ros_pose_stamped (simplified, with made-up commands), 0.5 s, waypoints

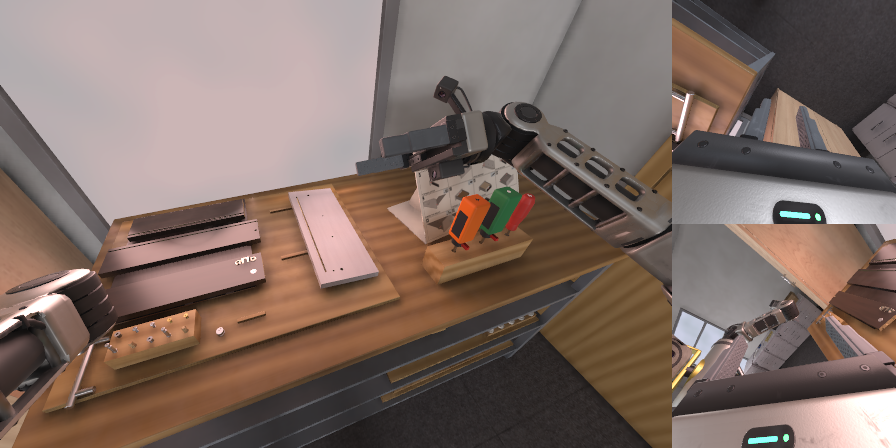R 430 -92 379, -16 98 -8, 77 7 -64, 110. L 170 542 84, 0 0 -100, -57 82 0, 37. Base. Camera 124 -8 540, 75 -8 -66, -10 -99 0
right_pose: {position: {x: 0.4295, y: -0.0916, z: 0.3794}, orientation: {x: -0.638, y: -0.363, z: -0.239, w: 0.635}}
right_gripper: {position: 0.1097}
left_pose: {position: {x: 0.1700, y: 0.5421, z: 0.0843}, orientation: {x: 0.296, y: -0.955, z: -0.001, w: 0.000}}
left_gripper: {position: 0.0368}
base: {forward: 0.0000, left: 0.0000, turn_left: 0.000}

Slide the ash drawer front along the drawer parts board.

right_pose: {position: {x: 0.4293, y: -0.0924, z: 0.3795}, orientation: {x: -0.639, y: -0.363, z: -0.240, w: 0.635}}
right_gripper: {position: 0.1100}
left_pose: {position: {x: 0.1713, y: 0.5409, z: 0.0845}, orientation: {x: 0.296, y: -0.955, z: -0.002, w: 0.001}}
base: {forward: 0.0000, left: 0.0000, turn_left: 0.145}
